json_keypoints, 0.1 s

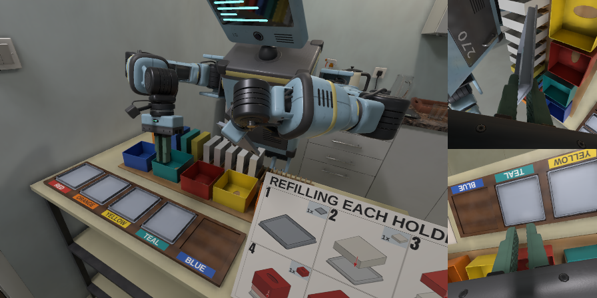R 562 -128 1013, 23 13 -96, 2 -99 -13, 13. L 438 45 1089, -67 -37 -64, 74 -29 -61, 12. Base. Camera 948 252 1339, -78 -38 -49, -47 88 5
{"right": {"points": [534.2, -143.8, 1128.3, 561.9, -111.4, 1015.0, 562.4, -143.9, 1010.5]}, "left": {"points": [518.5, 89.6, 1166.7, 450.1, 40.4, 1079.8, 426.3, 49.6, 1099.2]}, "base": [0.0, 0.0, 0.000]}

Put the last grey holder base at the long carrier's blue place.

{"right": {"points": [482.8, -141.0, 1156.0, 526.2, -96.5, 1051.8, 527.7, -131.3, 1043.7]}, "left": {"points": [539.0, 87.6, 1164.3, 473.0, 35.9, 1077.3, 451.9, 39.5, 1095.8]}, "base": [-0.2, -0.1, 0.000]}
